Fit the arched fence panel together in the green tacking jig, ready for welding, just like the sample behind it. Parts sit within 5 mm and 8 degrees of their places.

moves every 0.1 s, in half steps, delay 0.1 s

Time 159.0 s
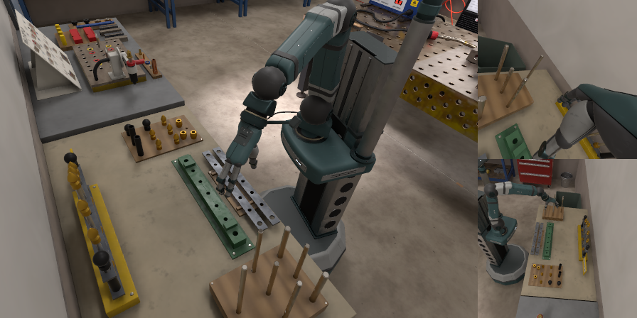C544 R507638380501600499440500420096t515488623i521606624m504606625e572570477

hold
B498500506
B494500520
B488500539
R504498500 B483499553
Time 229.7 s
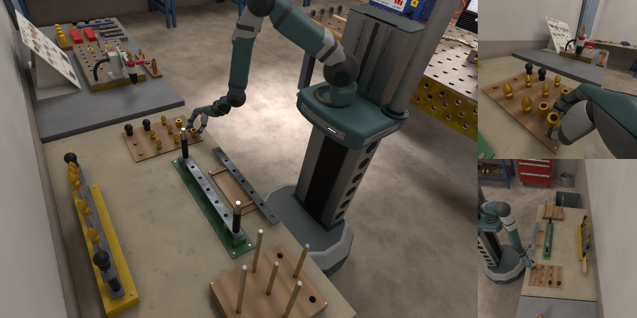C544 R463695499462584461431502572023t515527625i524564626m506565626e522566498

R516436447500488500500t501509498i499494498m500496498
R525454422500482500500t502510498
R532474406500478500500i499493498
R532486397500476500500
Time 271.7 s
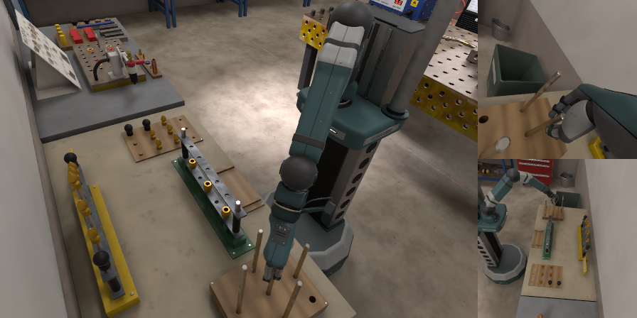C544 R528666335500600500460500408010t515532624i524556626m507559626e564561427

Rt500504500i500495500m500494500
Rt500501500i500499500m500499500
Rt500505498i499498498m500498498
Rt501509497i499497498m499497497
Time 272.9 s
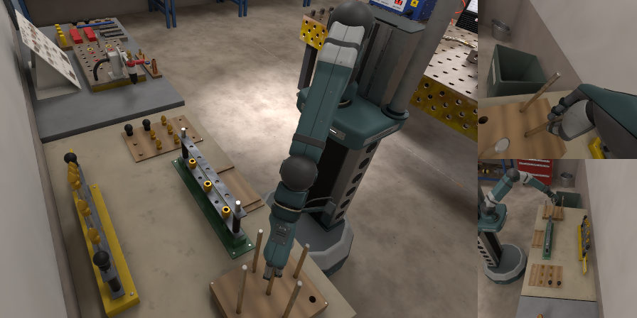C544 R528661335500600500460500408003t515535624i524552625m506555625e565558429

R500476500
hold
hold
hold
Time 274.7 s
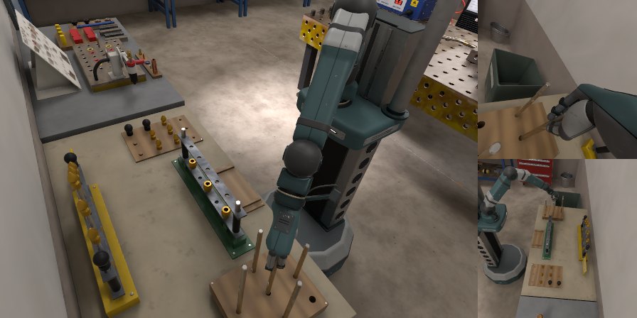C544 R527651335499600497460497409003t515535624i524552625m506555625e567553434

R466412508499506502500
R445422513500510500500
R429438518500512500500
R414452528500514500500
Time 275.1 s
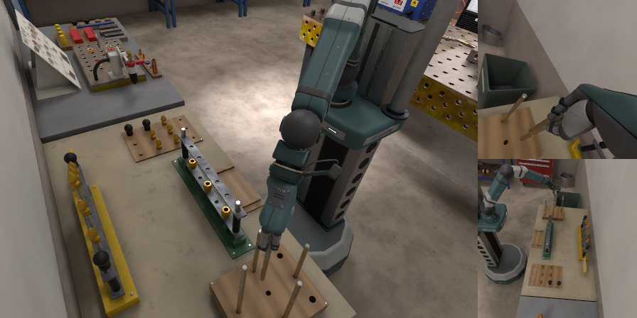C544 R519634337498600496455495411003t515535624i524552625m506555626e566549440

R407464540500516500500
R407470552500518500500
R412476564500518500500
R422480576500518500500
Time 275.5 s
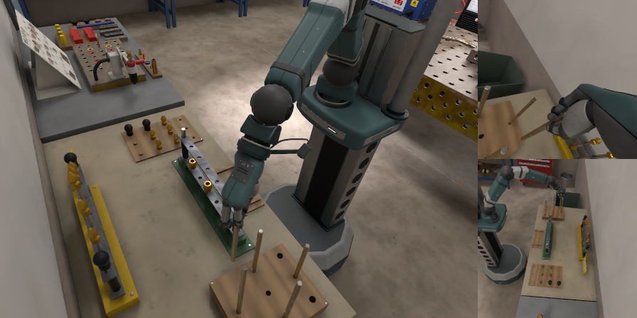C544 R500626345498600496444495417003t515535624i524552625m506555626e561548444

R430482585500518500500
R439484594500518500500
R448488599502518501500
R458490605502518501500
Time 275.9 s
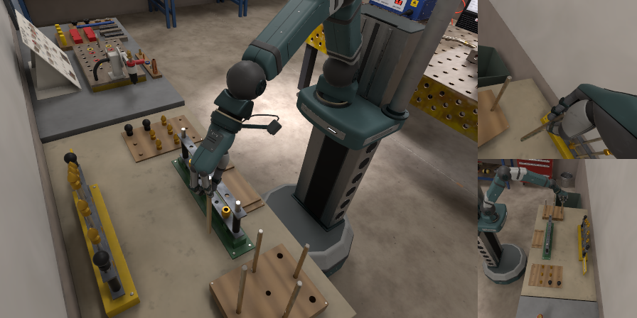C544 R487623363497600496433495426003t515535624i524552625m506555626e560543454

R465490609502518501500
R471492610500518500500
R476494610500518500500
R478494611503518499500
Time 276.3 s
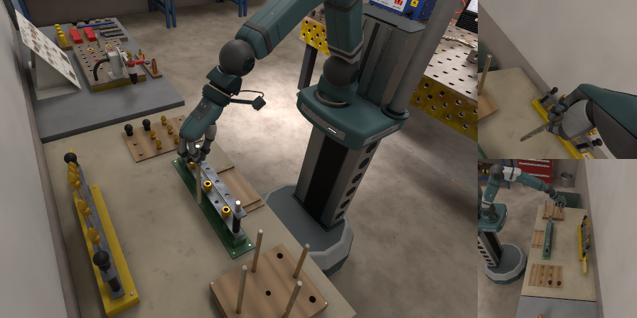C544 R480622386497600496424495435003t515535624i524552625m506555626e564538465

R478494614503518499500
R480496615503520499500
R481496613500522500500
R479496612500522500500
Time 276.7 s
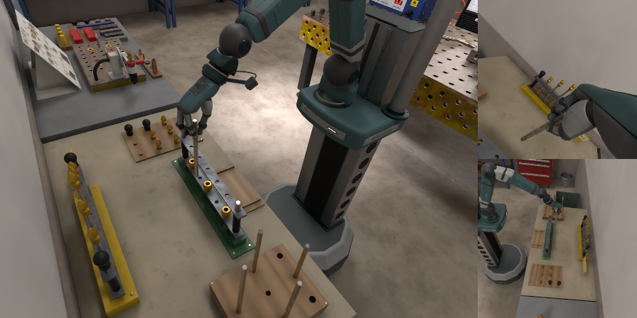C544 R477621409496600497416496446003t515536624i524552625m506555626e570534474

R475498612502522501500
R471504610503522499500
R472510604503522499500
R474518588502518501500
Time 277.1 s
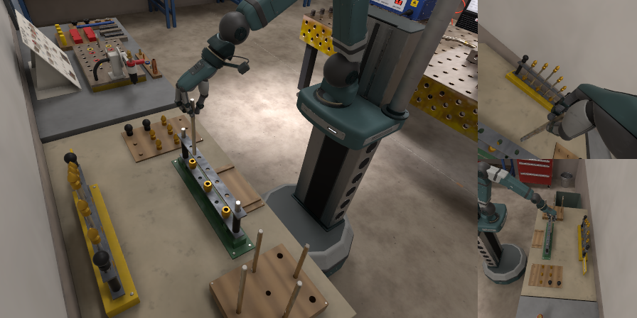C544 R472622431496600498408496461003t515536624i524552625m506555626e573533479

R477522570502516501500
R483522548
R488516530500506500500
R494506515
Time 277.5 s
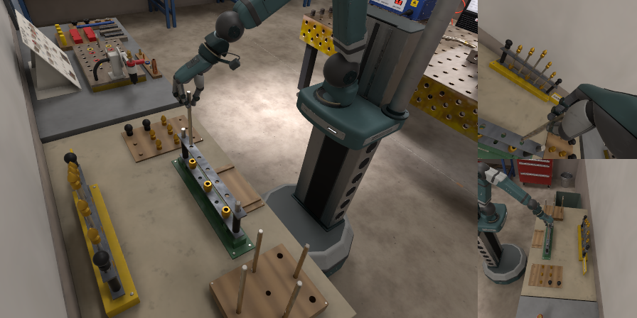C544 R468626444496600498405495470003t515536624i524552625m506555626e571533480

hold
hold
hold
R500504500500500500500
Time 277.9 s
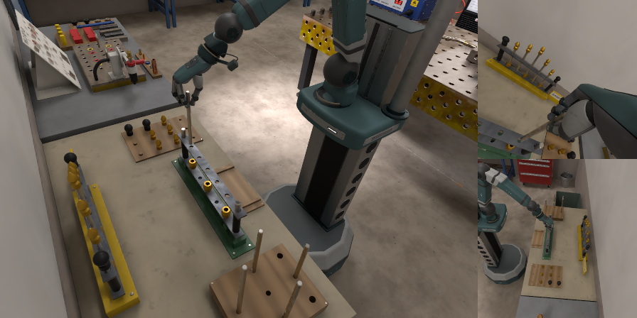C544 R468626444496600499405495470003t515536624i524552625m506555626e571533480

R500506500
R503508499
R503508499
R501510498
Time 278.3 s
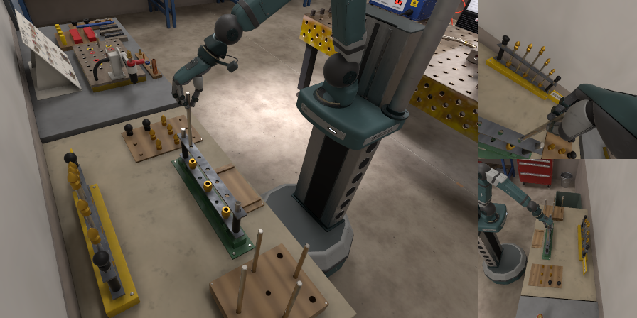C544 R468628444496600498405495470003t515536624i524552625m506555626e570534480

R500510500
R500510500
R500508500
R500504500
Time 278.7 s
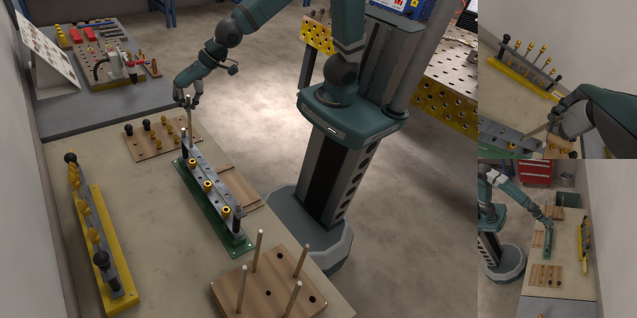C544 R468630444496600498405496470003t515536624i524552625m506555626e569534480

hold
hold
R500510500
R497524501501500498500
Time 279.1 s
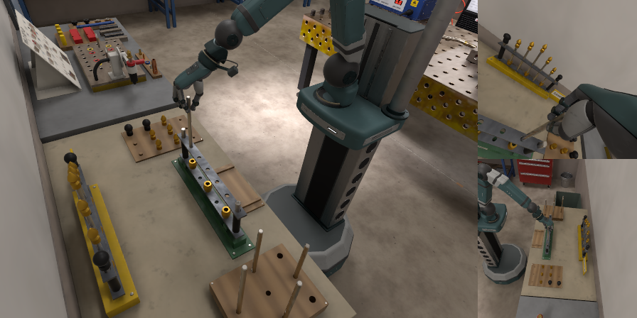C544 R468631444496600498405495470003t515536624i524552625m506555626e568534480

R497544501499502497500
R496558503499502497500
R499560502
R500554500
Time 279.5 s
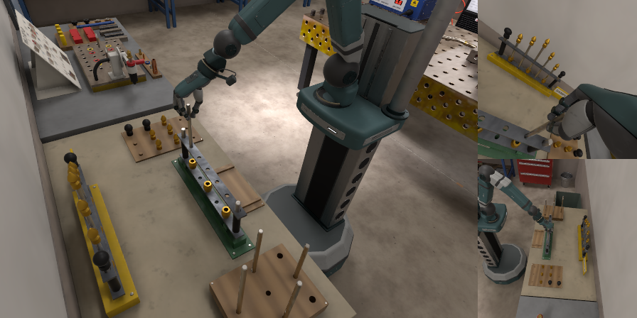C544 R468641444498600498404497471003t515536624i524552625m506555626e562536478

R500538500
R500522500
hold
hold
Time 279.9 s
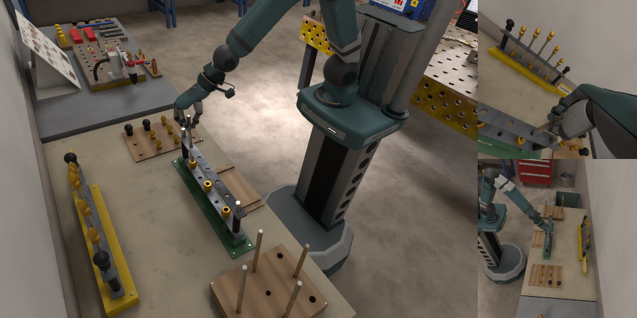C544 R467648444497600498404497471003t515536624i524552625m506555626e558538476

hold
R502508501
R502518501
R500528500
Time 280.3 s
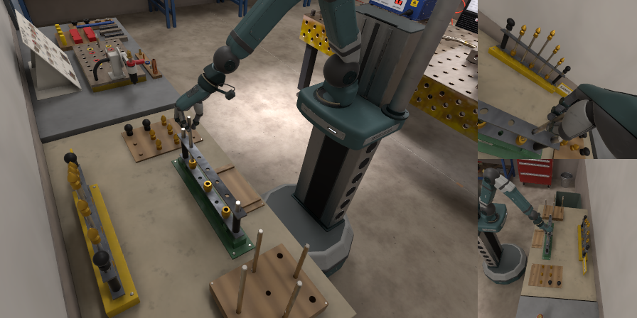C544 R468650444497600498404497471003t515536624i524552625m506555626e557538476

R500532500
R500526500
R500518500
R500508500
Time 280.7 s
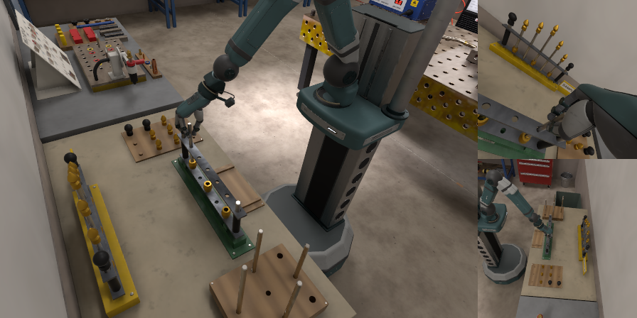C544 R468656444497600498404497471003t515536624i524552625m506555626e553540475

hold
hold
R501504503
R499510502
R500520500
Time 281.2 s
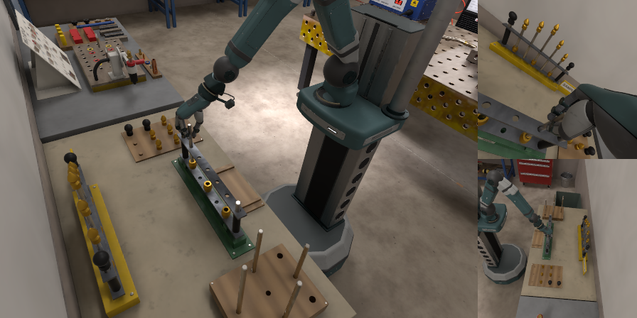C544 R468657444497600498404497471003t515536624i524552625m506555626e552541475

R500528500
R500534500
R499532502
R499522502
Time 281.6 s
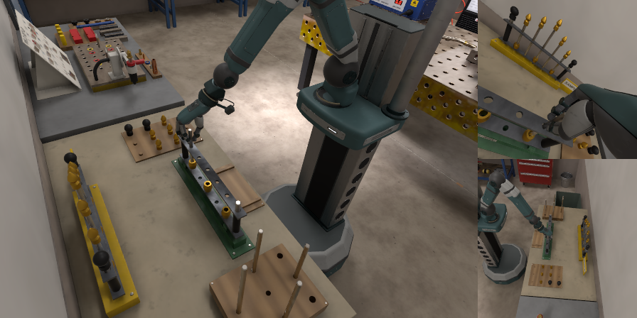C544 R468663444497600498404497471003t515536624i524552625m506555626e548543473

R502514501
hold
hold
hold
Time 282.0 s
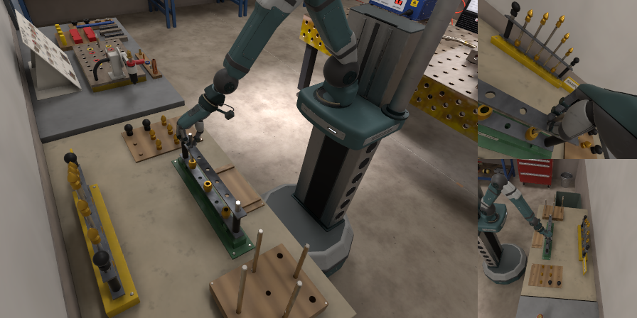C544 R468666444497600498404497471003t515536624i524552625m506555625e547544473

R499502502t501506498i499497499m500497498
Rt500502500i500499500m500499500
Rt500499500i500501500m500501500
Rt500497500i500503500m500503500
Rt500495500i501507501m500505500
R500500500t500485500i501518500m500516500
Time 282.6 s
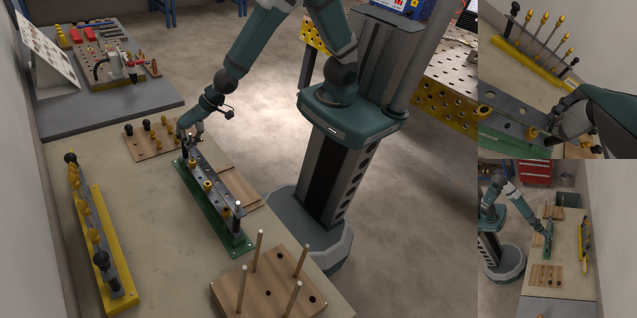C544 R468666444497600499404497471009t515533624i524555626m506558625e546544473

Rt500489500i499517500m500514500
Rt500494500i499512499m500509500
Ri499504500
hold
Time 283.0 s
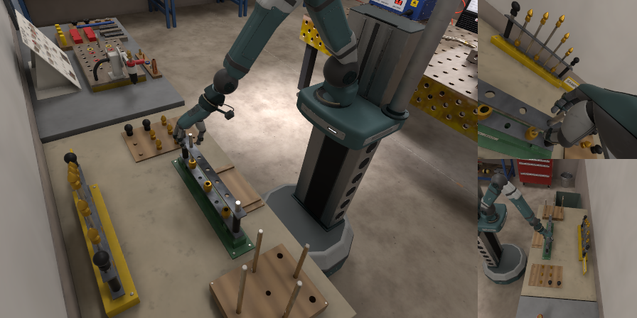C544 R468666444497600498404497471033t515523625i524571625m506571626e546544473

R501498498i500499500
R505490482500496500500
R511482463500492500500
R519472437500486500500
